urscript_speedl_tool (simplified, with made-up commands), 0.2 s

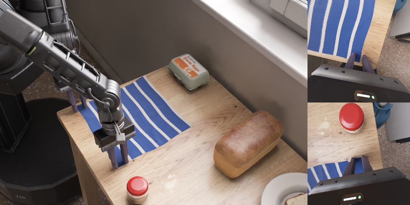R -72 925 605, 10 98 -14, -83 0 -56, 26. L -230 926 833, 10 98 -14, -82 0 -57, 26. Camera 943, 3 73 68, 100 -4 0

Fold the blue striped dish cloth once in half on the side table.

right: speedl(in_tool([-0.003, 0.001, 0.010, 0.00, 0.00, 0.00]), a=5)
right: rq_move(196)
left: speedl(in_tool([-0.001, -0.002, 0.014, 0.00, 0.00, 0.00]), a=5)
left: rq_move(195)
